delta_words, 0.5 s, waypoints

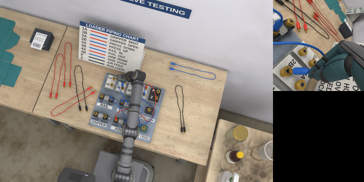R -60 1852 624, 2 100 8, -96 0 28, 0, tips 13 32 105, 14 44 106, 6 38 53. Base. Camera 1957, 2 96 29, 100 -2 0

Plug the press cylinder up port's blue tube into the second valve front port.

R left 1 down 8 near 1t501513495i502488495m500500500 B500500500
